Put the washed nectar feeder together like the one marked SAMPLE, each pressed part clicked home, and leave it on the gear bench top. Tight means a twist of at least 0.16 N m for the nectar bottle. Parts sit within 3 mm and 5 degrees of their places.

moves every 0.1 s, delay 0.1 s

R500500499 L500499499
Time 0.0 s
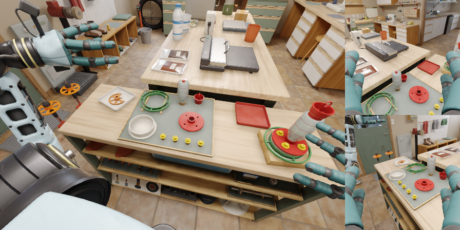C547 R571565286427507568568510573111t519434631i519566631m481566631r481434631e590610194 L457538349583507556556503417112t519566631i519434631m481434631r481566631e421605292 E533547

R500498499 L500497499
R500492499e500493500 L500492499e500493500
R500484499e500484500 L500484498e500485500
R500475498e500476500 L500475498e500476500
R500467498e502471502 L500468498e498470502
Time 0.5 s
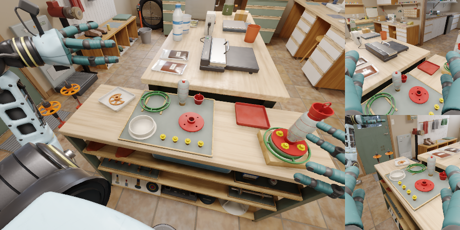C547 R571565286427507568568510573111t519434631i519566631m481566631r481434631e590610194 L457537349583507556556503417112t519566631i519434631m481434631r481566631e420605293 E533547

R500465498e503469502 L500466498e497468503
R500467499e502470502 L500467499e498469502
R499470499e501471500 L500469499e499470501
R499472499e500472500 L500471499e500471500
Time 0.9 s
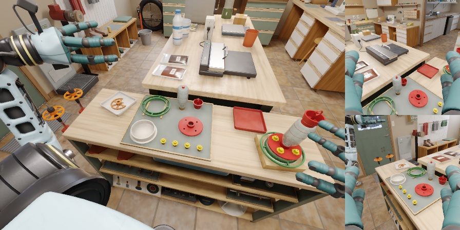C547 R571563286427507568568510573111t519434631i519566631m481566631r481434631e591610195 L457536349583507556556503417112t519566631i519434631m481434631r481566631e420604293 E533547

R500472499e499472500 L499471498e501472500
R500470499e500471500 L499470498e500471500
R500470499e500471500 L500470498e500471500
R500470498e500471500 L500470499e500471500
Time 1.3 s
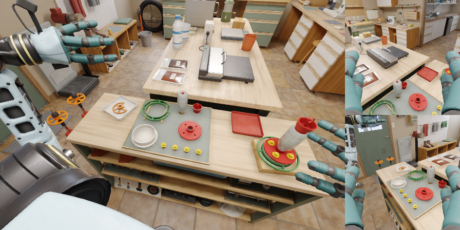C547 R571563286427507568568510573111t519434631i519566631m481566631r481434631e591610195 L457536349583507556556503417112t519566631i519434631m481434631r481566631e420604294 E533547

R500472498e499472499 L500472499e501472499
R500477498e496473497 L500477499e504476496
R500485499e496480497 L500484499e504483495
hold
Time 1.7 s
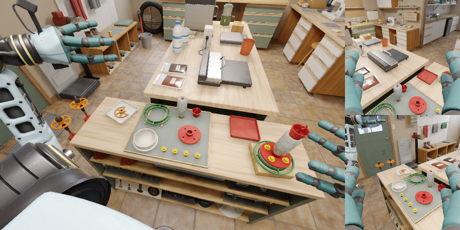C547 R571564286427507568568510573111t519434631i519566631m481566631r481434631e590609194 L457537349583507556556503417112t519566631i519434631m481434631r481566631e420604293 E533547

hold
hold
hold
hold
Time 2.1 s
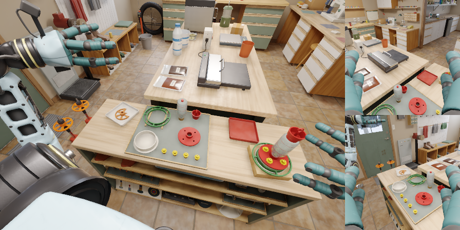C547 R571565286427507568568510573111t519434631i519566631m481566631r481434631e590610194 L458538349583507556556503417112t519566631i519434631m481434631r481566631e421606292 E533547

hold
B500502502
L500499498 B502509511
B505522525
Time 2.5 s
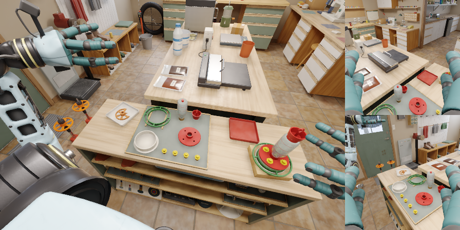C547 R571565286427507568568510573111t519434631i519566631m481566631r481434631e590610194 L457538349583507556556503417112t519566631i519434631m481434631r481566631e421606293 E533547

B508536541
B510547553
B511554561
B511557564
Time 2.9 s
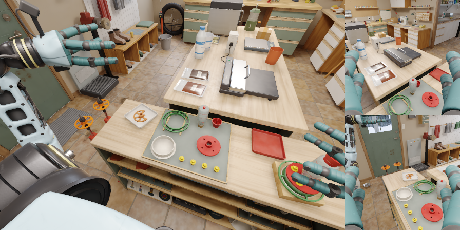C547 R570565286427507568568510573111t519434631i519566631m481566631r481434631e590610190 L457538349583507556556503417112t519566631i519434631m481434631r481566631e423606292 E533547

B511555562
B510549556
B508540546
B506527532
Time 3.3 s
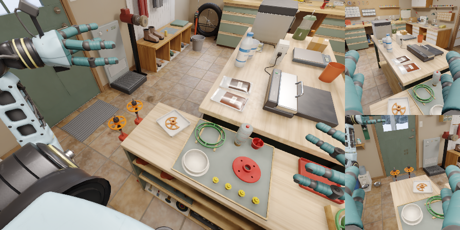C547 R571565285427507568568510573111t519434631i519566631m481566631r481434631e592610190 L457538348583507556556503417112t519566631i519434631m481434631r481566631e424605291 E533547

B503513515
hold
hold
hold
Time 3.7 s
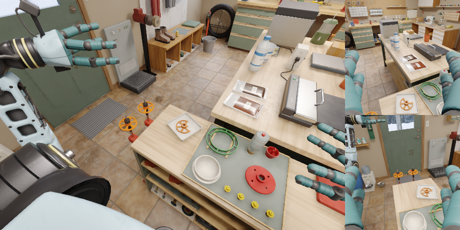C547 R572565285427507568568510573111t519434631i519566631m481566631r481434631e590610193 L458538348583507556556503417112t519566631i519434631m481434631r481566631e421605292 E533547

hold
hold
hold
hold
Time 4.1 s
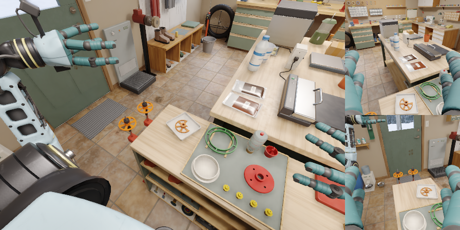C547 R571565286427507568568510573111t519434631i519566631m481566631r481434631e590610194 L458538349583507556556503417112t519566631i519434631m481434631r481566631e421605292 E533547

hold
hold
hold
hold
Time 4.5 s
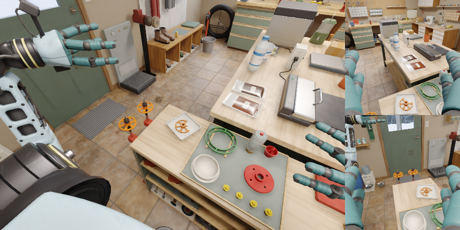C547 R571565286427507568568510573111t519434631i519566631m481566631r481434631e590610194 L457538349583507556556503417112t519566631i519434631m481434631r481566631e420605293 E533547

E499500
E486502
E458507
E426513
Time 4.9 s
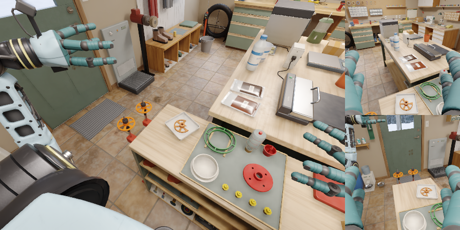C548 R568565290423507564564510576111t519434631i519566631m481566631r481434631e592610199 L451538346580507560560503420112t519566631i519434631m481434631r481566631e417605288 E530548

E401517
E395518
E410515
E441510
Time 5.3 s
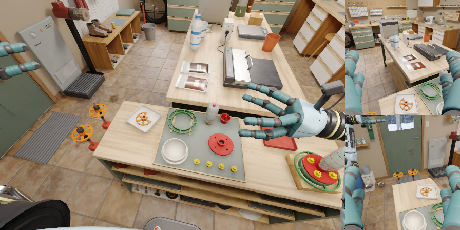C552 R539564312404507528528510595111t519434631i519566631m481566631r481434631e597609238 L409536318549507587587503451112t519566631i519434631m481434631r481566631e401604251 E506552

hold
hold
hold
hold
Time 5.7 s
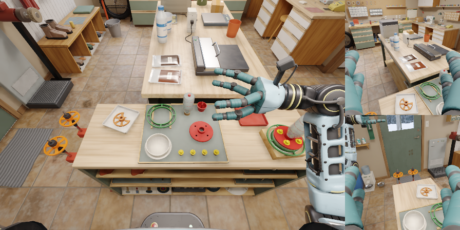C553 R530563316402507518518510598111t519434631i519566631m481566631r481434631e595608248 L401536308540507591592503460112t519566631i519434631m481434631r481566631e400604240 E500553

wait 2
R502509502500501498500t500506500i500494500m500494500r500506500 L506507504499500501500t500494500i500506500m500506500r500494500
R504519507499502495500t500512500i500488500m500488500r500512500 L511516510498501501500t500488500i500512500m500512500r500488500
R507534513498503492500t500511500 L519529519496501502500t500488500i500512500m500512500r500488500
R510545518497505489500t500511500i500489500m500489500r500511500 L526538526494502503500t500489500i500511500m500511500r500489500
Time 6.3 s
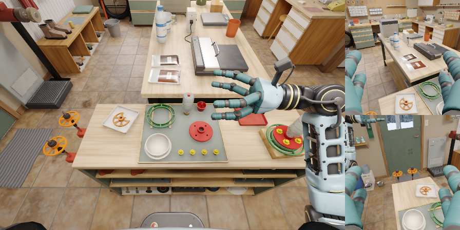C553 R531566317402510519519510598098t519443631i519558632m481558632r481442632e596608248 L402539310540508591591503460099t519557631i519442631m481442631r481558631e402606239 E500553

R511554521497506487500t500511500i500489500m500489500r500511500 L531545531493502504500t500489500i500511500m500511500r500489500
R512559523497506485500t500511500i500489500m500489500r500511500 L534549533492502504500t500489500i500511500m500511500r500489500
R512562524497506484500t500511500i500489500m500489500r500511500 L534551533492502504500t500489500i500511500m500511500r500489500
R512562524497507484500t500510500i500490500m500490500r500510500 L534552534491502504500t500489500i500511500m500511500r500489500
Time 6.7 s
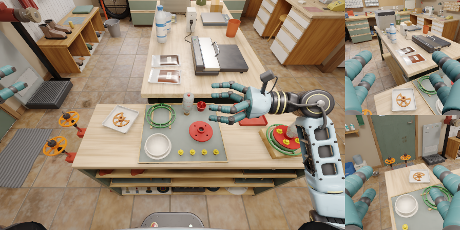C553 R533581323405521523525510596076t519455631i519547632m481547632r481453632e597608245 L410551318541515590591504458076t519545631i519453631m481453631r481547631e407609237 E500553

R512563525497507484500t500504500i500491500m500491500r500509500 L535552534491502504500t500489500i500511500m500511500r500489500
R512563524496507484500t500504500i500496500m500496500r500504500e500499503 L535553535491502504500t500490500i500511500m500511500r500489500
R511563525496507483500t500501499 L535553535492502504500t500495500i500506500m500506500r500494500e511505499
R511563525496507483500t500508498i500490498m500490498r500510498 L535553535492502504500t500496500i500505500m500505500r500495500e510505504
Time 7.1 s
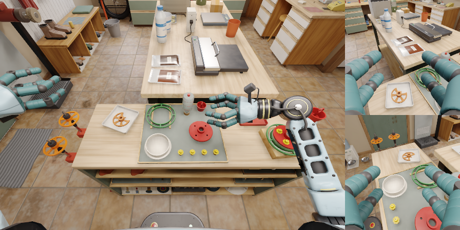C553 R537601331411537528533509594058t519463631i519537632m481537632r481463632e598607245 L420567329542525587590503456050t519532631i519465632m481465632r481535631e411611234 E500553

R511563525497507483500t500501500i500499500m500499500r500501500 L535553535492502504500t500496499i500505499m500505499r500495499e509505508
R511562524497507484500i500500499m500500499r500500499 L535553535491502504500t500488497i500517496m500517496r500483496e507504512
R510561524497507484500i500503500m500503500r500497500 L535553535491502504500t500496499i500506499m500506499r500494499e508503516
R509560523497507485500 L534554535491502505500t500503501i500498501m500498501r500502501e509503519
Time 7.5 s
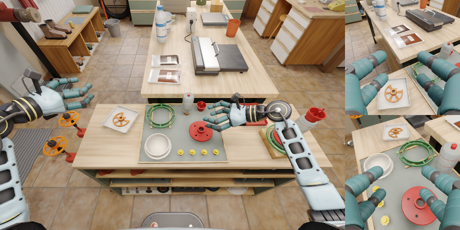C553 R540621339421552532541506591051t519466631i519534631m481534631r481466631e597607248 L431584341543534584588503454035t519525630i519474631m481474631r481526631e414613235 E500553

R505557522497506485500 L534554535491502505500e511503522
R501553519498506486500 L535554535492502505500i500495501m500495501r500505501e513503525
R496544515498505488500 L535553535492502504500e515503527
R493534510499504491500 L535553535492503504500e517502530
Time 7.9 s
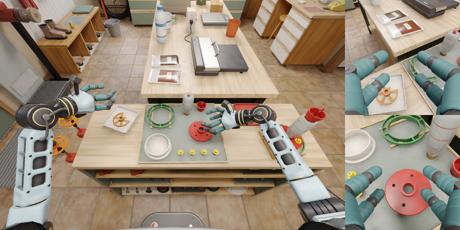C553 R543640346432565534547503588053t519465631i519535631m481535631r481465631e594608252 L442601352543544579587503451038t519527631i519473631m481473631r481527631e418614241 E500553

R494521506499503494500 L535553535492502504500
L534553535491502504500
R498503500 L535553536491502504500
L534553535492502505500e523495537
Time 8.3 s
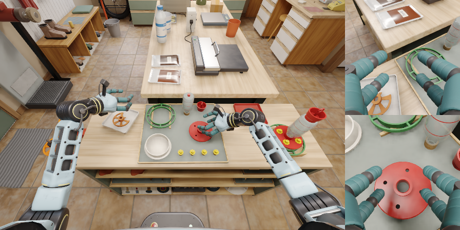C553 R541649349438570535550500587053t519465631i519535631m481535631r481465631e591609255 L453618363543552574586502449040t519528631i519472631m481472631r481528631e423614250 E500553

L534552535492502505500e526493538
L532550533492502505500e526491538
L529549531492502504500e525488538
L526546528493501504500
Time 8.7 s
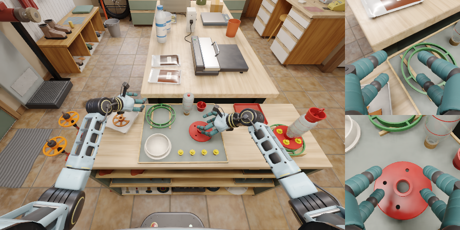C553 R541649349439571535550500586053t519465631i519535631m481535631r481465631e591609255 L463635374542561568585501447040t519528631i519472631m481472631r481528631e430613261 E500553

L520540522495501503500
L514532516496501503500
L507520509
hold
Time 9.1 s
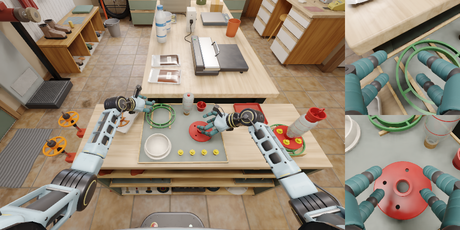C553 R541649349439571535550500586053t519465631i519535631m481535631r481465631e591609254 L470648382541566563584500445040t519528631i519472631m481472631r481528631e436609271 E500553

L500504501
hold
hold
hold
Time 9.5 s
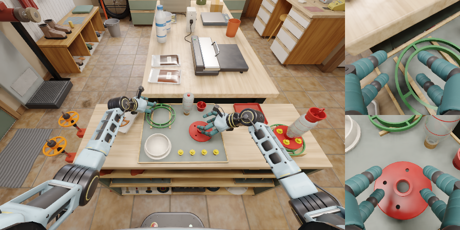C553 R541649349439571535550500586053t519465631i519535631m481535631r481465631e591609254 L471651383540567562583501445040t519528631i519472631m481472631r481528631e437608273 E500553

hold
hold
hold
R499499498 L499498498
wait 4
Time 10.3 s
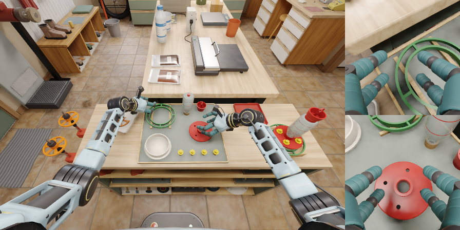C553 R541649349439571535550500586053t519465631i519535631m481535631r481465631e591609254 L471651383540567562583501445040t519528631i519472631m481472631r481528631e437608273 E500553

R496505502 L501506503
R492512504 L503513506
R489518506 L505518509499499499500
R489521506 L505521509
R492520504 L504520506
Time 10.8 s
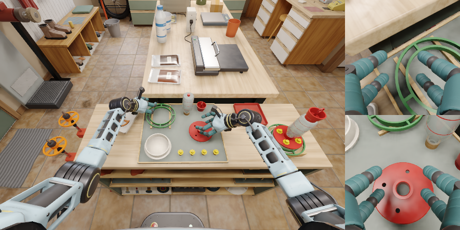C553 R539652350439571535550500587053t519465631i519535631m481535631r481465631e589609256 L471654385540567562584500445040t519528631i519472631m481472631r481528631e438606275 E500553

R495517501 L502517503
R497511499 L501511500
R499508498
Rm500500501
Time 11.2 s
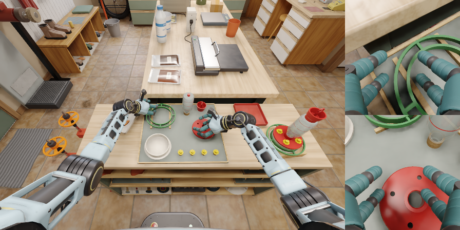C553 R537656352439570536550499586053t519465631i519535631m481535630r481465631e587610257 L473660386541568562584499446040t519528631i519472631m481472631r481528631e440604279 E500553

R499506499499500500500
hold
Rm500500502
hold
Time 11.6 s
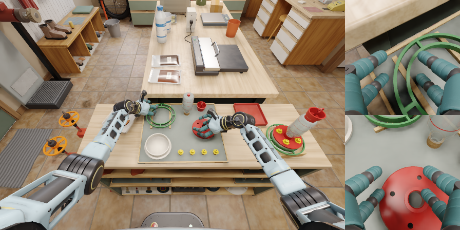C553 R537657352440571537550498586053t519465631i519535631m481535630r481465631e587610258 L473660387540568562584499446040t519528631i519472631m481472631r481528631e441604280 E500553

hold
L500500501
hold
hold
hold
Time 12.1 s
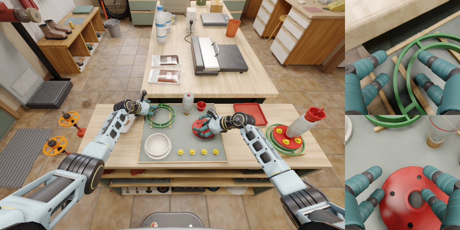C553 R537656352440571537551498586053t519465631i519535631m481535631r481465631e587610258 L473660387540568562584499446040t519528631i519472631m481472631r481528631e441603280 E500553

hold
R499498498
R501489499
R508481501498500502500
R517476503498500502500m500500501e508494504
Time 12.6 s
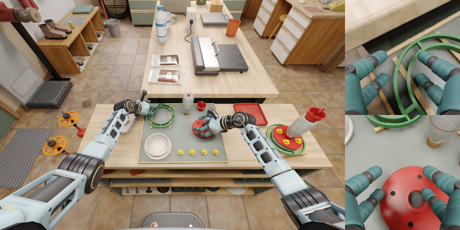C553 R537655352440571536550499586053t519465631i519535631m481535632r481465631e587610257 L473661387540568561584499446040t519528631i519472631m481472631r481528631e441603279 E500553

R521481503498500502500m500500499
R522490502
R515498502
R509500501499500501500
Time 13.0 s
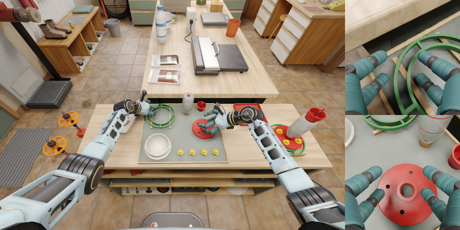C553 R543650353438571535551501586053t519465631i519535631m481535631r481465631e590608257 L473661387540568562584499446040t519528631i519472631m481472631r481528631e440603279 E500553

hold
hold
hold
hold
R495504501501500500500
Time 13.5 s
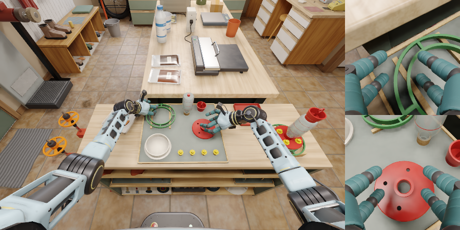C553 R545650353438570535551502586053t519465631i519535631m481535631r481465631e590608258 L473661387540568562584499446040t519528631i519472631m481472631r481528631e440603279 E500553

R492509504502499499500
R489514505
R490516505502500499500
R493516503
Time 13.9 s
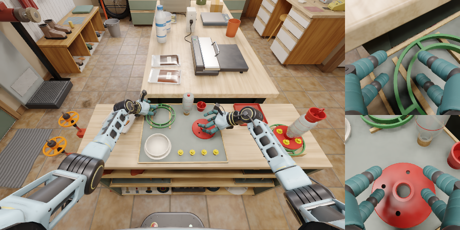C553 R543653354438570535550501587053t519465631i519535631m481535631r481465631e589608259 L473661387540568562584499446040t519528631i519472631m481472631r481528631e440603279 E500553

R496515501
hold
R499505499
hold
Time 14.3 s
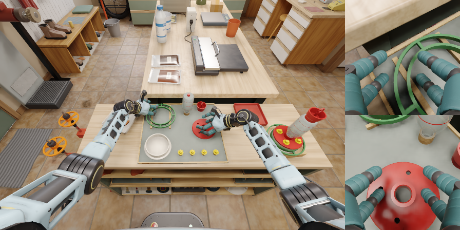C553 R541658355438570536550500586053t519465631i519535631m481535631r481465631e587609260 L473661387540568562584499446040t519528631i519472631m481472631r481528631e440603279 E500553

hold
R500500499
hold
Rm500492500r500508500
Rm500487501r500512501
Rm500487501r500512501
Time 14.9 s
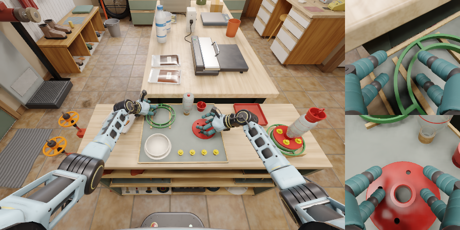C553 R541658355438570536550500586053t519465631i519535631m481532631r481468631e587609260 L473661387540568562584499446040t519528631i519472631m481472631r481528631e440603279 E500553

Rm500489500r500511500
Rm500488499r500510499
Rm500485497r500513498
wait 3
Rr500513497
hold
hold
Lm500510501r500490501
Lm500509502r500491502
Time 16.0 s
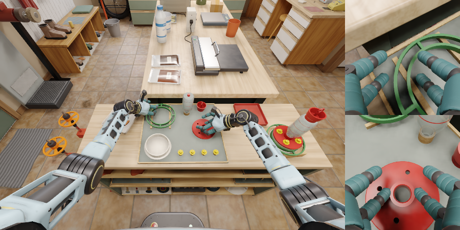C553 R542658355438570536550500586053t519465631i519535631m481524633r481475633e587609260 L473661387540568562584499446040t519528631i519472631m481472631r481528631e440603279 E500553

Lm500510501r500490501
Lm500511500r500489500
Lm500512499r500488499
Lm500513498r500487498
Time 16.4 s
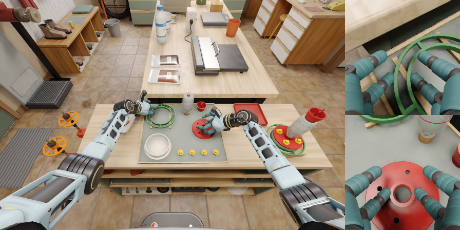C553 R542658355438570536550500586053t519465631i519535631m481524633r481475633e587609260 L473661387540568562584499446040t519528631i519472631m481482633r481518633e440603279 E500553

Lm500514496r500485496
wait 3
L500491499
L500482497
L499472489e495511485
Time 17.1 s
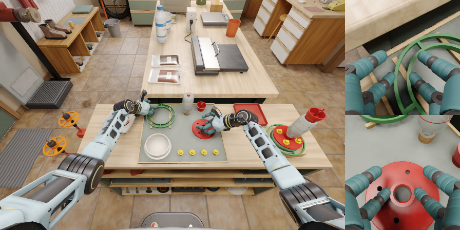C553 R541658355438570536550500586053t519465631i519535631m481524633r481475633e587609260 L473660387540568561584499446040t519528631i519472631m481483634r481517634e440603279 E500553

L499468477500501499500e491518475
L498472463e488523463
L497480451499502498500e485525455
L497488442499502498500e485524449
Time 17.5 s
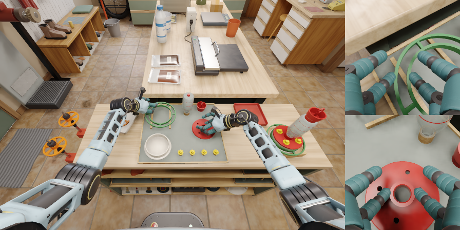C553 R541658355438570536550500586053t519465631i519535631m481524633r481475633e587609260 L473652381541568561584499445040t519528631i519472631m481483634r481517634e438608272 E500553

L497494437498503497500e485521446
L498497435e485516444
L498499436498503497500e485512445
L498500439e486508447
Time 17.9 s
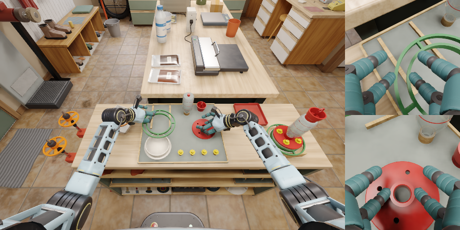C553 R542658355438570536550500586053t519465631i519535631m481524633r481475633e587609260 L472649363543568560583497444040t519528631i519472631m481483634r481517634e433615255 E500553

L498502444498503497500e487505452
L499505456e491502463
L499509470
L499508483
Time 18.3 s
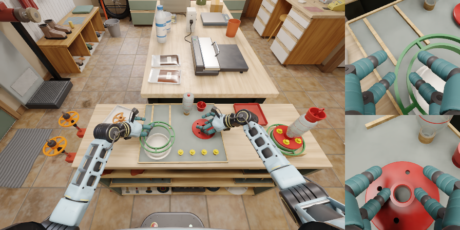C553 R542658355438570536550500586053t519465631i519535631m481524633r481475633e587609260 L471649346546567558581494442040t519528631i519472631m481483634r481517634e429618240 E500553

hold
hold
hold
hold
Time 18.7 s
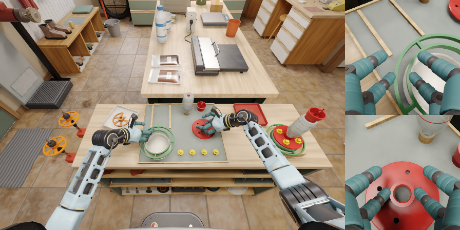C553 R542658355438570536550500586053t519465631i519535631m481524633r481475633e587609260 L471651342547567557581493441040t519528631i519472631m481483634r481517634e428617236 E500553

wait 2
L501503498501501502500
L501506498502501505500
L501509498503500506500
L501508498503500506500
L502507498504500506500
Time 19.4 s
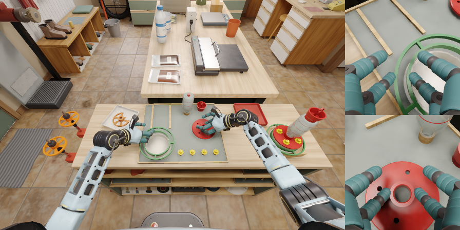C553 R542658355438570536550500586053t519465631i519535631m481524633r481475633e587609260 L471653342545568557580497441040t519528631i519472631m481483634r481517634e428618236 E500553

L502504497505500506500
L501502498504500505500
hold
L500500499
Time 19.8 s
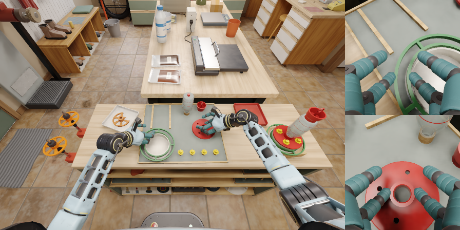C553 R542658355438570536550500586053t519465631i519535631m481524633r481475633e587609260 L472655342541568561580505441040t519528631i519472631m481483634r481517634e429618234 E500553

hold
hold
Lm500493500r500506500
Lm500488500r500512500
hold
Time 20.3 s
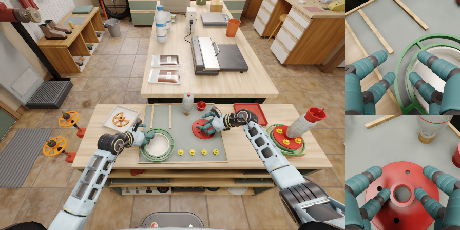C553 R541658355438570536550500586053t519465631i519535631m481524633r481475633e586609260 L472655341540568561580506441040t519528631i519472631m481482634r481517634e429618234 E500553

Lm500493500r500511499
Lm500500498r500507498
Lm500503498r500503498
Lm500503498r500500498
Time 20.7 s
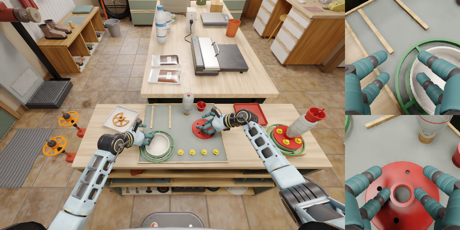C553 R542658355438570536550500586053t519465631i519535631m481524633r481475633e587609260 L472655341540568561580506441040t519528631i519472631m481473634r481530633e429618234 E500553

hold
Lm500501499
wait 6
R499489499 L498490497t500498500i500502500m500498500r500496500
R497479498 L495480493500502500500
R485471493e502501496 L484474482498505500500e481495491
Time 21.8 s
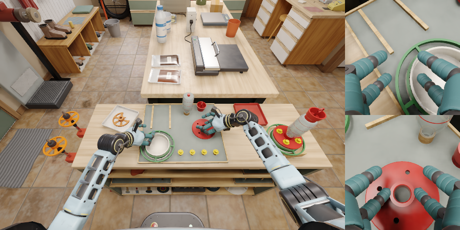C553 R541658355438570536550500586053t519465631i519535631m481524633r481475633e587609260 L472654341540568561580506441039t519527631i519472631m481476631r481529631e429618234 E500553

R470470486e497504493 L473474471497509499500e467490484
R454476479e491508490 L463477461496513498500e457484478
R443482475e486510490 L460481458496514498500
R437488473e481511490 L465485463496513498500
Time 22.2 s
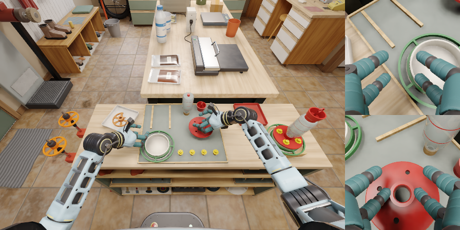C553 R534649352439570536550500586053t519465631i519535631m481524633r481475633e586610258 L465647334544569557576504435036t519526631i519474631m481474631r481526632e421615229 E500553

R435492472e477511491 L473489471497511499500
R435494472e473511491 L483493481
R435495471
R435495471
